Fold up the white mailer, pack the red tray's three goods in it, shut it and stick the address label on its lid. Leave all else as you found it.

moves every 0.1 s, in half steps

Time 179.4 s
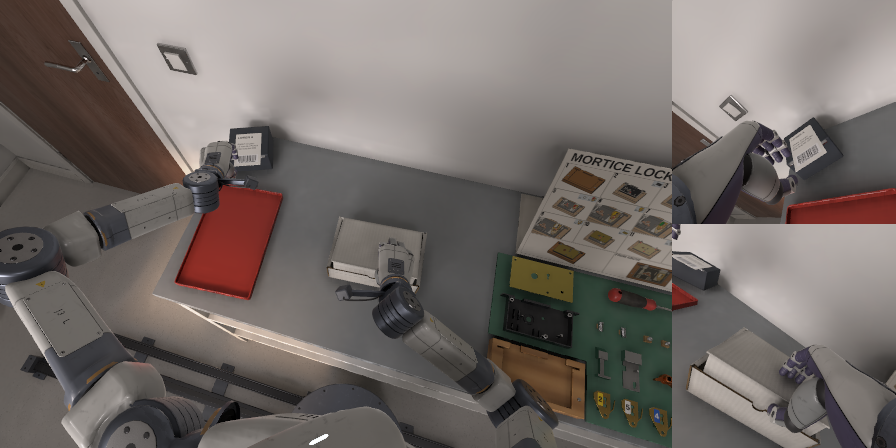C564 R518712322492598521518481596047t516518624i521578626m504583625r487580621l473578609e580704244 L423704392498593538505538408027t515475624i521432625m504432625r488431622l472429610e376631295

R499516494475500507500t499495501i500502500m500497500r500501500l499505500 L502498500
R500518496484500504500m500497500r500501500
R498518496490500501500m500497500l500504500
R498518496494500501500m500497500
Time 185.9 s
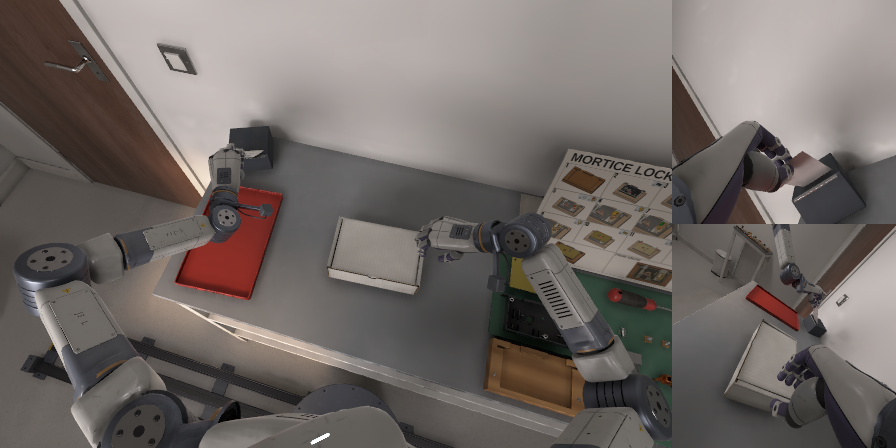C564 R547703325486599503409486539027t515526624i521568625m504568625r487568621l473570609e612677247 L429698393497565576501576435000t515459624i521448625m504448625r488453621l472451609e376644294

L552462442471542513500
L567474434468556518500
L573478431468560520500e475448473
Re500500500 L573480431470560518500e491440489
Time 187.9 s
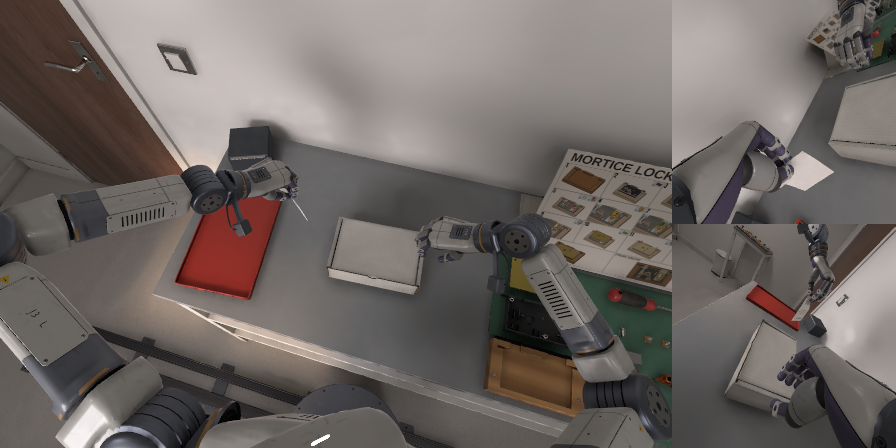C564 R547703325487599503409486539027t515526624i521568625m504568625r487568621l473570609e612677247 L465687358521596520419528449000t515459624i521448625m504448625r488453621l472451609e377611293

L517498486496512500500
L518496484494514501500i499506498m500504498
L517498486494512501500
L517498488496512500500
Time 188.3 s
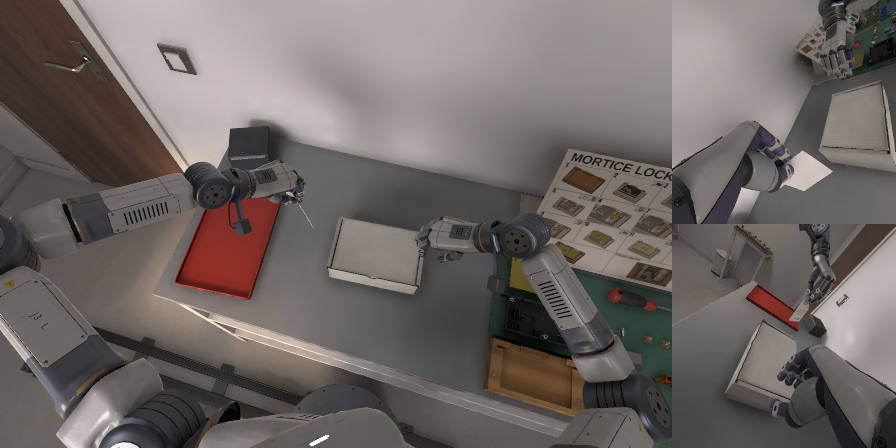C564 R547703325487599503409486539027t515526624i521568625m504568625r487568621l473570609e612677247 L469686355522596514414526456000t515459624i521448625m504448625r488453621l472451609e376617293

L524500485496516498500
L549504470495530489500
L572508459495542474500
L574512463500542464500
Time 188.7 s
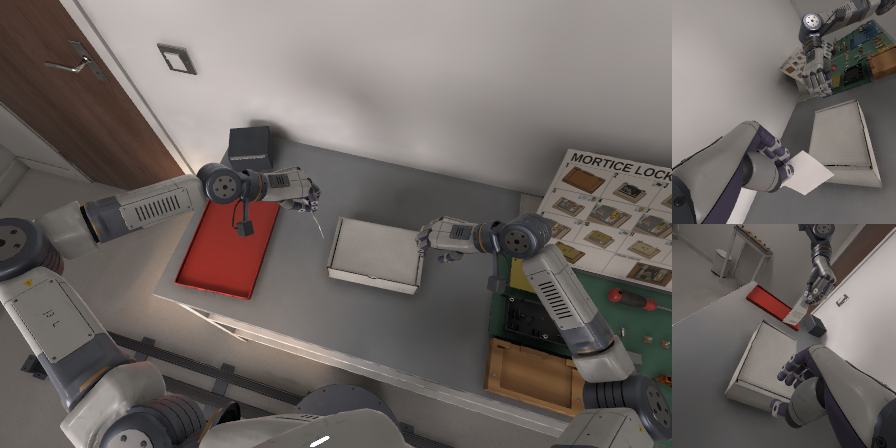C564 R547703325487599503409486539027t515526624i521568625m504568625r487568621l473570609e612677247 L479687348532595505409532474000t515459624i520448625m503448625r488453621l472451609e377628297

L573516469503538457500e522606516
L575520471506538451500e534616514
L583522470506540445500
L587524470505542443500e576644511
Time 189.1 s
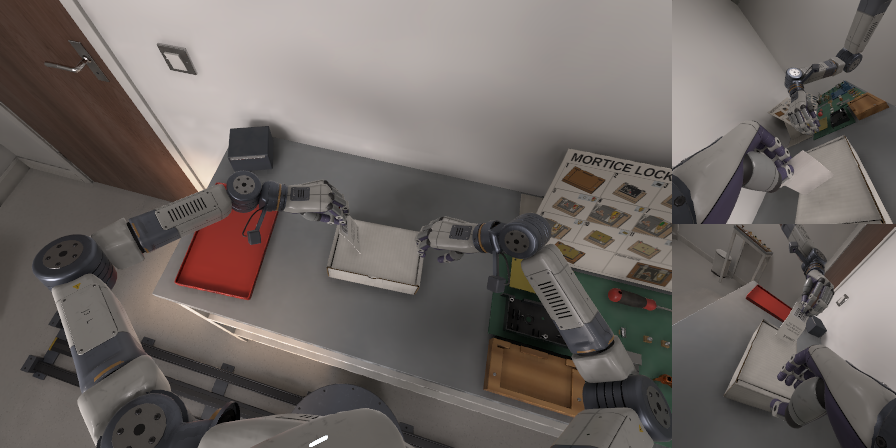C564 R547703325487599503409487539027t515526624i521568625m504568625r487568621l473570609e612677247 L497690341562578494422563501000t515459624i520448625m503448625r488453621l472451609e385652300

L587524472505540443500e599648503
L562520479505528457500e582608497
L525510491e538546496
Le508508499
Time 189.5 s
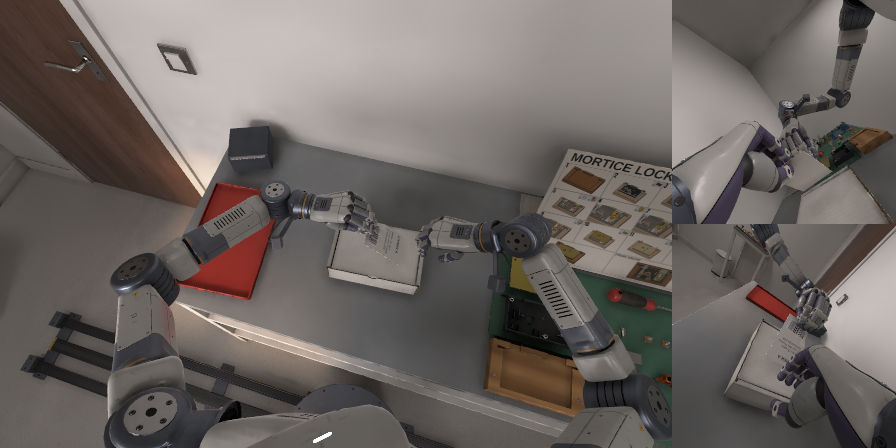C564 R547703325486599503409486539027t515526624i521568625m504568625r487568621l473570609e612677247 L510693337580557481445582517000t515459624i520448625m503448625r488453621l472451609e400674300

hold
L500500500
hold
hold
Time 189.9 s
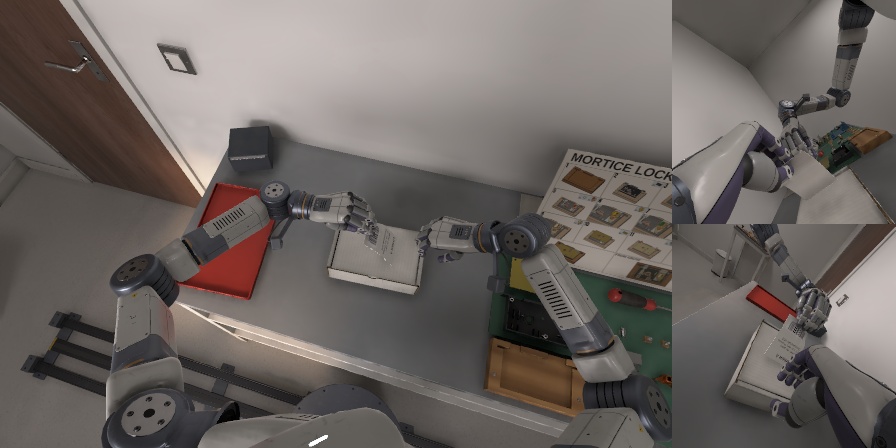C564 R547703325487599503409486539027t515526624i521568625m504568625r487568621l473570609e612677247 L510693337580557481445582517000t515459624i520448625m503448625r488453621l472451609e400674300

L502500500
hold
hold
hold
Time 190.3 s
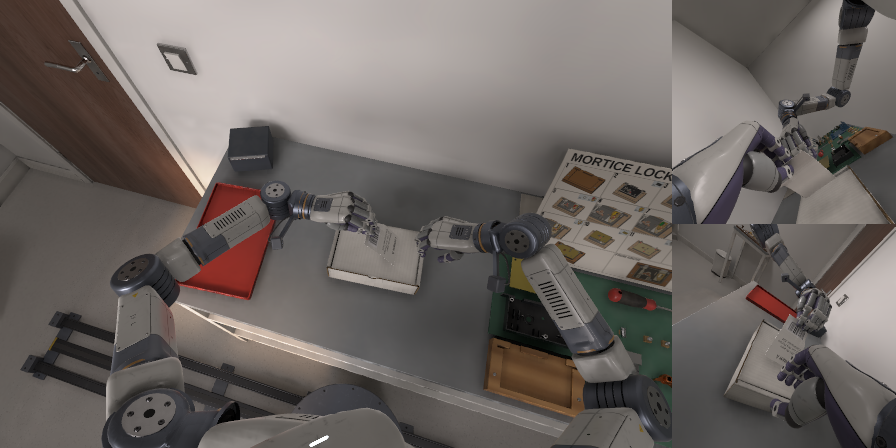C564 R547703325487599503409486539027t515526624i521568625m504568625r487568621l473570609e612677247 L510693337580557481445582517000t515459624i520448625m503448625r488453621l472451609e400674300

L508516499
L514530498e519530492
L506536499e520538484
R494502503 L494532501e514534482
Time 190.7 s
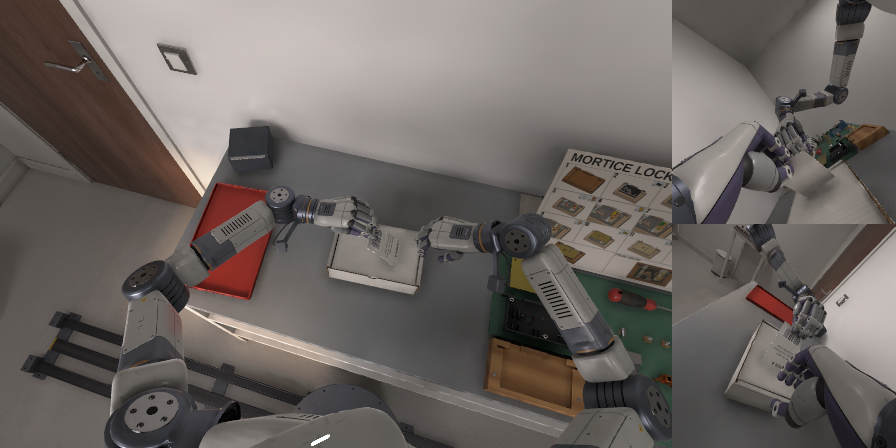C564 R547703325487599503409486539027t515526624i521568625m504568625r487568621l473570609e612677247 L512699337580557481445582517000t515459624i520448625m503448625r488453621l472451609e403679299

R463510508 L486530504e508528483
R429518516 L484532502500500502500e508528483
R414522520 L482532504e508524483
R416526520500496496500r500499500l500499500 L484530504500500504500e508520485
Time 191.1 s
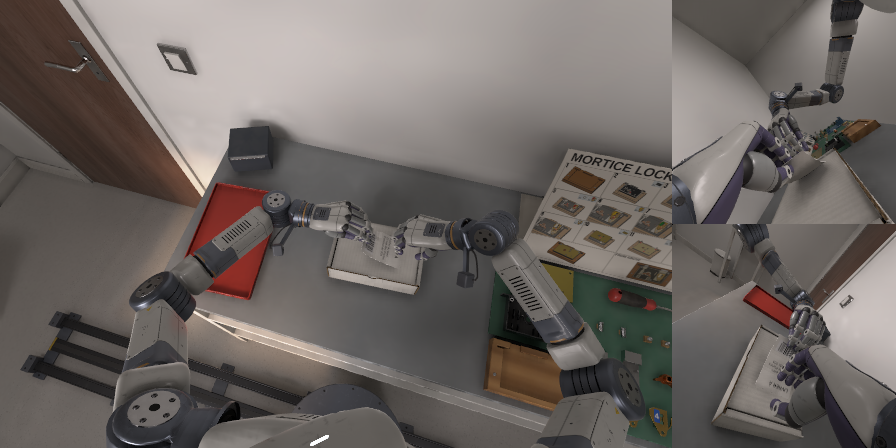C564 R533707329487599503409487538027t515525624i521568625m504568625r487568621l473570609e606680253 L508706337579558482444581517000t515459624i520448625m503448625r488453621l472451609e405684295

R432532518498482484500t501506499i500497500m500499500 L488528503501500506500e509520487
R450536518497470476500t500501500i500501500m500501500 L492526501501500506500e509518489
R471532511498478482500t501507499i500496499m500498500 L494524503501500506500e505510493
R489526505499490492500t500498501i500501500m500499500 L494522503503500506500
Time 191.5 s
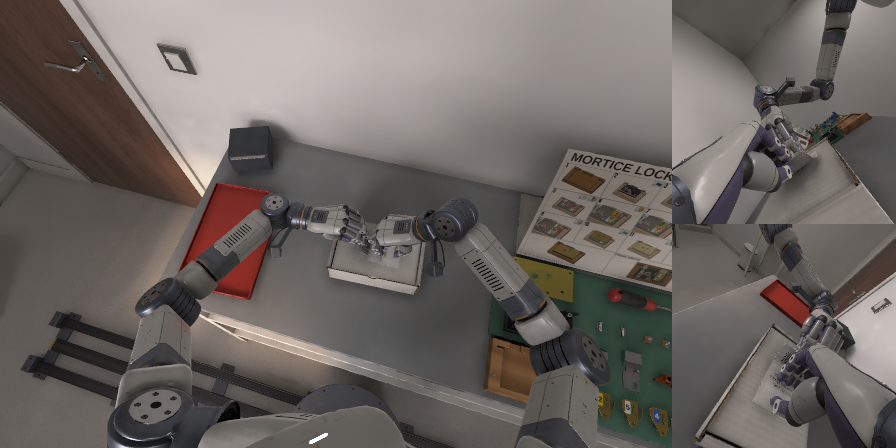C564 R523714331500600500403500524021t516530624i521565625m504567625r487567621l473570609e596681265 L506711338577562482441579517000t515459624i520448625m503448625r488453621l472451609e406688292

R500524500 Li500507497
R502522498 L502504498500500502500
R502518498
Li500505498m501501499
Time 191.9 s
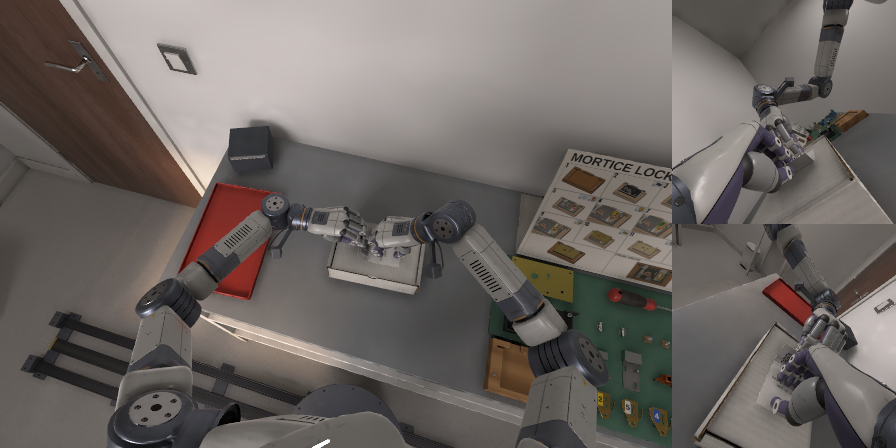C564 R524715332500600501403500523023t515528624i521566625m504567625r487567621l473570609e595681265 L506712338576563483440578518000t515460624i521449625m504449625r488451622l472451609e406688292

Rm500500501
Rt500498500
Ri500502501m499501501 Lt501493498i499503499m500501500
Rt500498500 Lt500498499i500501500r500501500
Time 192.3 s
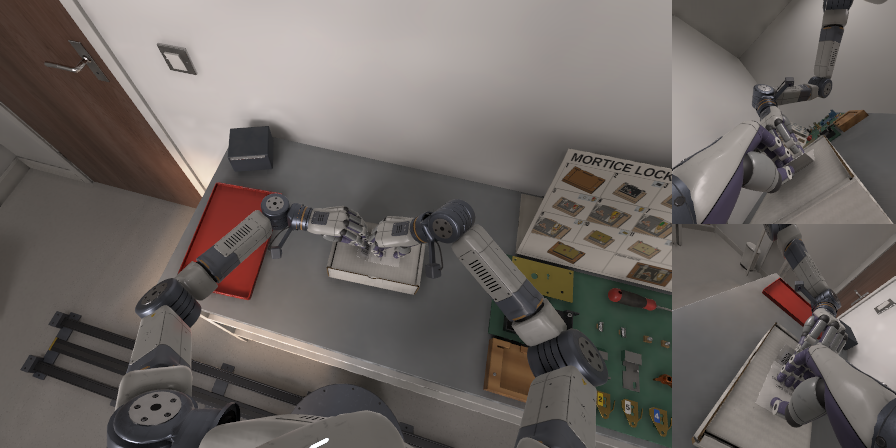C564 R523715332500600501403500523023t515527624i521565625m504566625r487567621l473570609e595681265 L506712338576563483440578518000t515461624i521449625m504448625r488451622l472451609e406688292

Ri500503501 Lt500501500i500499500m500499500r500499500l500499500
Rt500498501 L500498500t500503500i500497500m500496500r500496500l500496500
Rm500502501 Lt500505500i500492500m500493500r500494500l500494500
Ri500504501 L498498502t501505500m500491501r500489500l500488500
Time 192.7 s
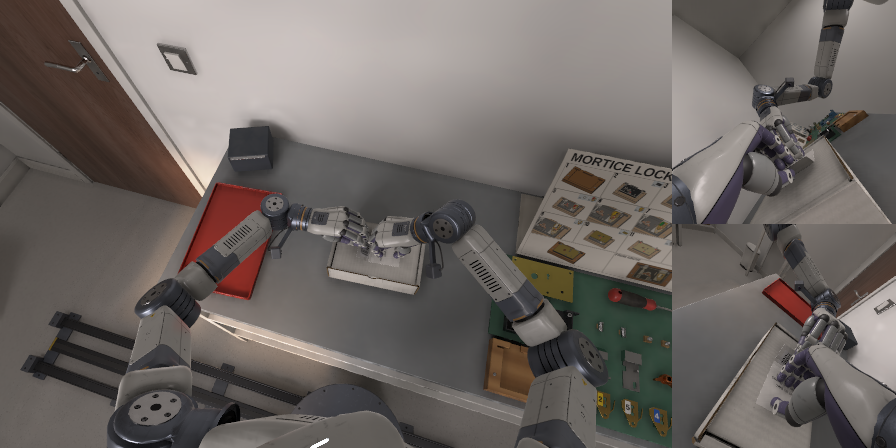C564 R523715332500600501403500523023t515528624i521566625m504566625r487567621l473570609e595681265 L506712337576563482440578518006t514466625i521444625m504447623r487446622l472446609e406688292

Rm500502501 Lt501504500m500490502r500492500l500491500
Lt501502499m500490502l500494500
Rt499496501i501504501m500503501 L498500502t501500499m499491502
Li500499500m499492502l500499500
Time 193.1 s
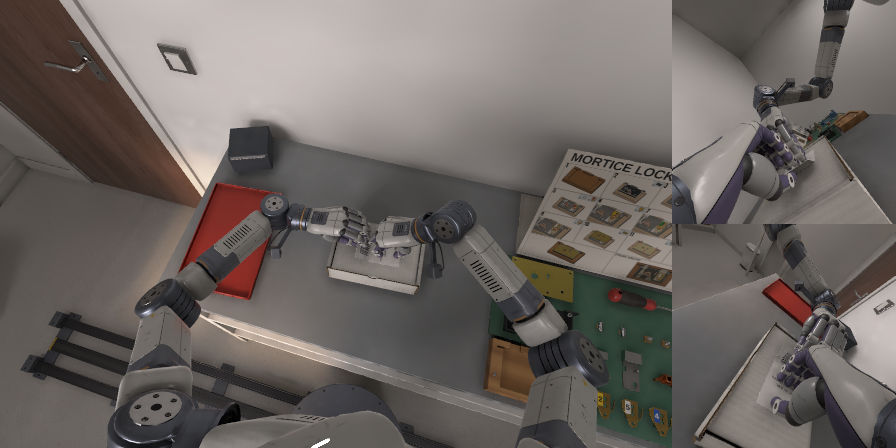C564 R524715332499600501403499523023t515528624i521567625m504566625r487567621l473570609e595682265 L506712338576562482440578518014t515470624i521441625m504440624r488439622l472438609e406688292

L496500502m500493503
Rt499495501 Lt501498500
L496500502t501497500
Rt499494501m500504501 L494500503
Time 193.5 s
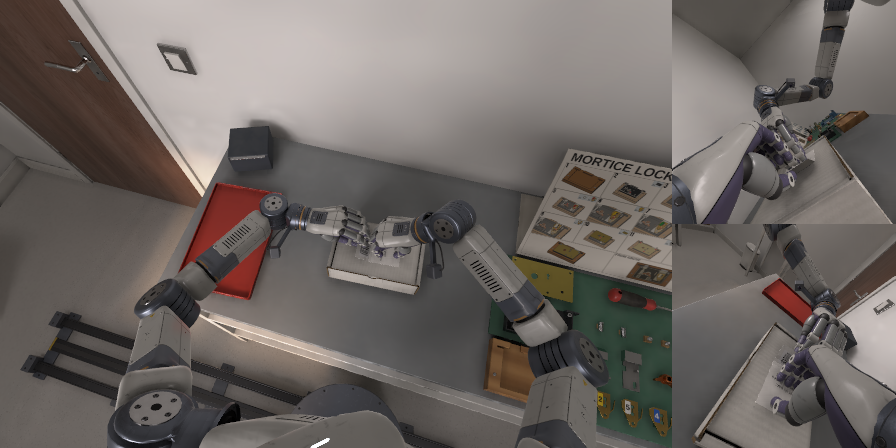C564 R524715332499600501403499523023t515528624i521567626m504566625r487567621l473570609e595682265 L505712338576562482440578518015t515469624i521440625m504437626r488439622l472438609e406688292

L492500503m500498501
L488500503t501498499m500499501
L487500506m500500501
Rt499493501i500504500 L485498506t501497499m500501500
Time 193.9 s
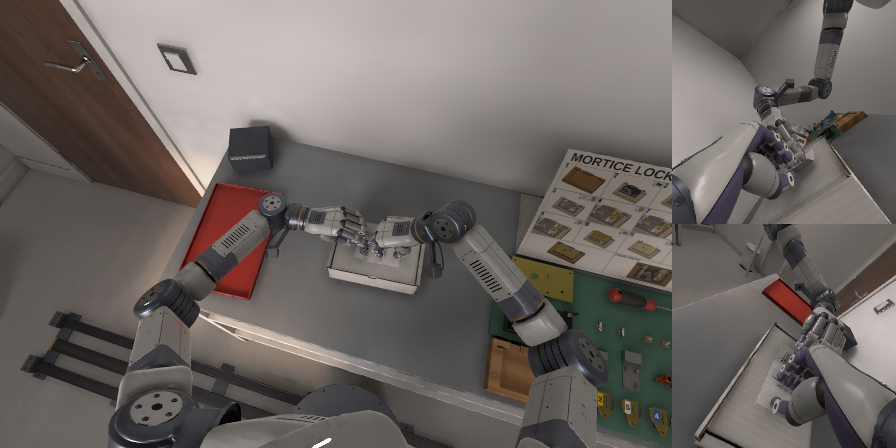C564 R524715332499600501403499523024t515528624i521567626m504567625r487567621l473570609e595682265 L504712338576562482440578518015t515468624i521440625m504436627r488439622l472438609e405688292

L483498508m500503499
Lm500503499
Ri499501501m499503502 Lt500499500m500503499
Rt500501500i499499500m500501500
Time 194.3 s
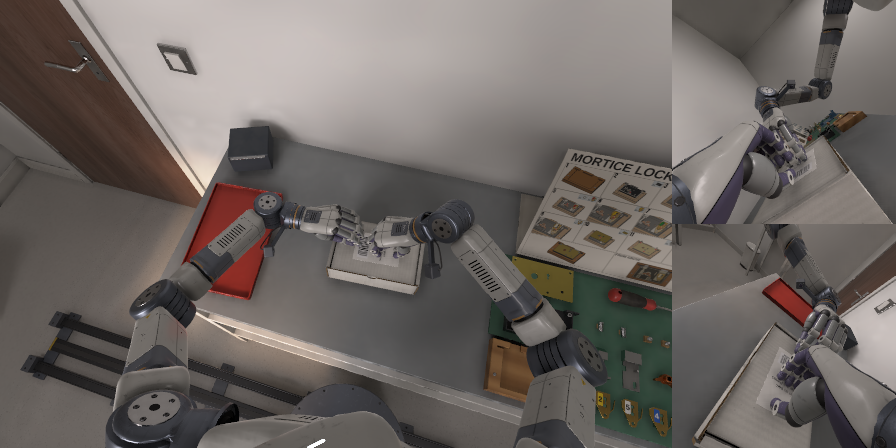C564 R523715332500600501403500523026t515527624i521569626m504567625r487567621l473570609e595681265 L502712338576562482440578518011t515466624i521440625m504439626r488439622l472438609e404687292

Rt501509498i500495499m500499500 Lt500501501
Rt502514497i500492498m500497499
Ri500493498
Rt501507498 L498502502
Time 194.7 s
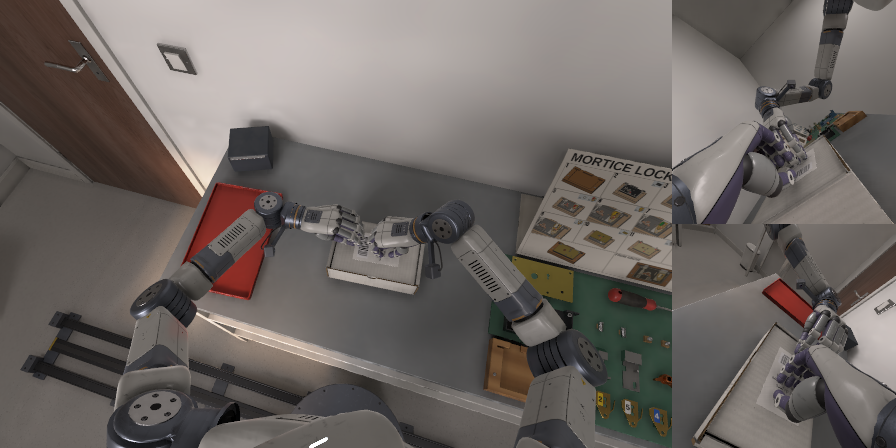C564 R523716332499600501403499523009t517539622i521563624m504565624r487567621l473570609e595682265 L502712339576563482440578518012t515467625i521440625m504440625r488439622l472438609e404687292

Rt499489503i500504502m500502502 L498502502
Ri500506502
Rt499489502m500503502
Rt499490502i500506502m500503502
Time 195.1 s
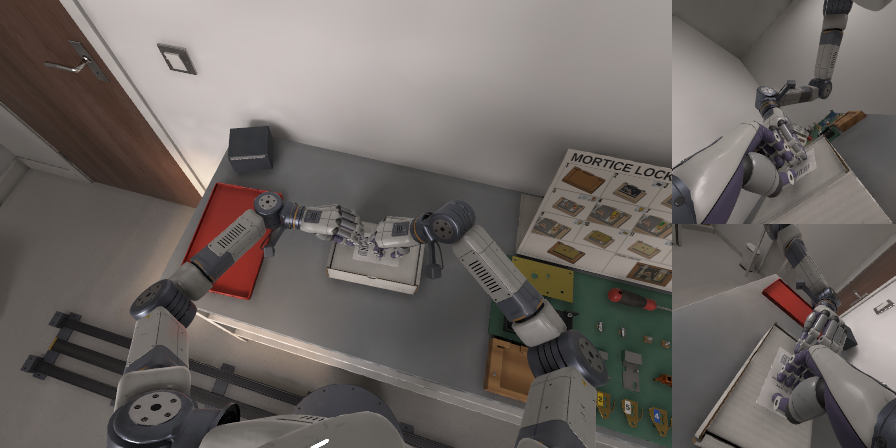C564 R523716332499600501403499523018t516532623i521565625m504566625r487567621l473570609e595682265 L502712338576563482440578518012t515467625i521440625m504440625r488439622l472438609e404687292

Rt498489502
Rt498490502i500506502 L494500505t500502500i500498501m500498500r500498500l500497500
Rt498491501i500506501 L485496506
Rt499491501m500503501 L471490509t500504500i500496500m500496500r500496500l500496500
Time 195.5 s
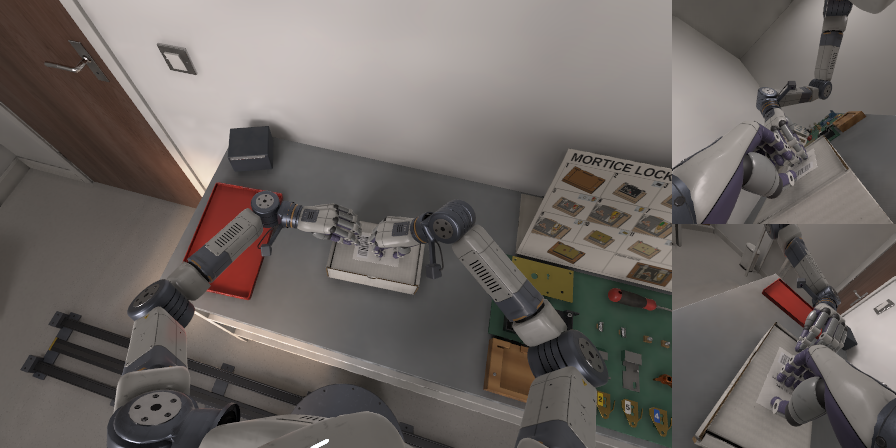C564 R523715331499600501403499523023t515528624i521566626m504566625r487567621l473570609e595682265 L500711339576563482440578518015t515468625i521438626m504438625r487438622l472435609e403687292

L459482513
Rt499492501i500505500 L449474514500500502500t500504500i500495500m500495500r500495500l500496500
L443468515498498504500t500503500i500497500m500497500r500497500e457470497
L449468514497490510500t500504500i500496500m500496500r500496500l500496500
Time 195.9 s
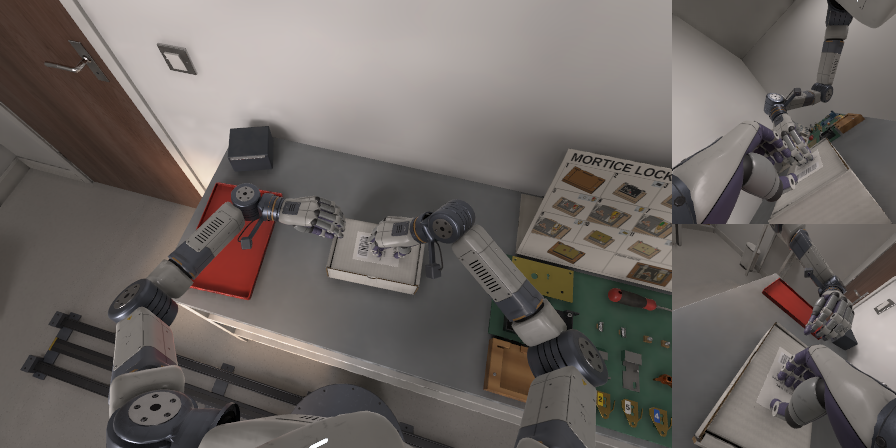C564 R523715332500600501403500523027t515525624i521569625m504566625r487567621l473570609e595681265 L488705342575564483438576516024t515473625i521433625m504433625r487433622l472431609e396683291

L463474510494480521500
Rt499495502m500504502 L476480505494472531500t500504500i500497500m500496500r500497500l500497500
Ri501501501 L486484500492466537500i500498500
Rt500496501 L490486499490462539500t500504500i500497500m500497500r500497500l500497500
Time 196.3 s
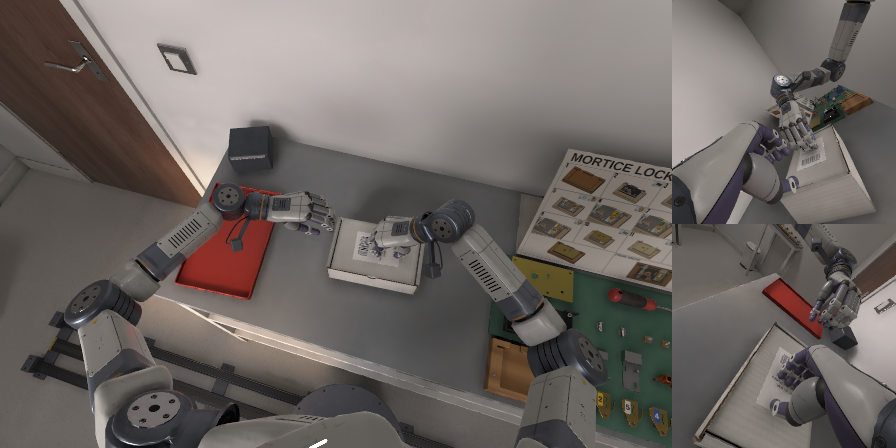C564 R523715332500600501403500523028t514525625i521571626m504567626r487567621l473570609e595681265 L483701342560580495420560497032t515477625i521430625m504429625r487429622l472427609e383673287

Ri500497500 L490488499490462539500
Ri500496499 L488486499490462539500t500503500i500496500m500497500r500496500l500496500
Rt500497500i499496499 L488486497490462539500
Ri499496499 L489486495490462539500t500503500i500497500m500497500r500497500l500496500
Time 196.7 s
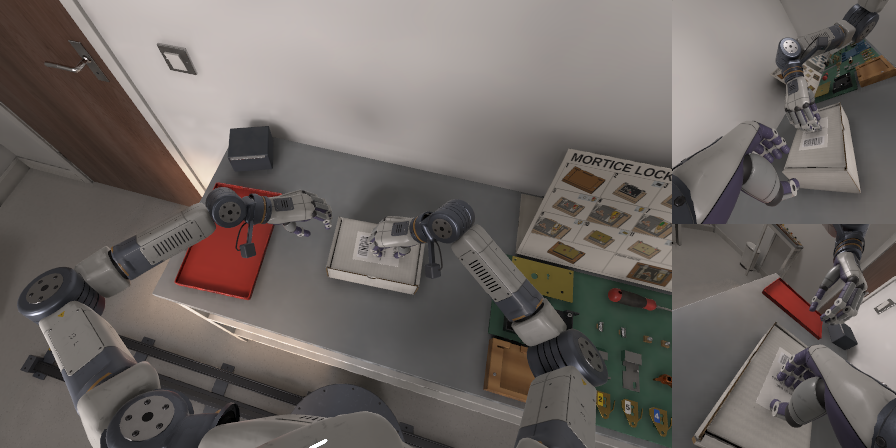C564 R523715332500600501403500523027t515525625i521567625m504567625r487567621l473570609e595681265 L479699341534594502411533470039t515480625i521426625m504426625r487425622l472423609e375657288

Ri500499500 L489486495490462539500t500503500l500498500
Rt500498501 L488484497490462539500t500504500i500497500m500497500r500497500l500497500
L486484500489460542500
Rt500499501 L488486501492466533500m500498500
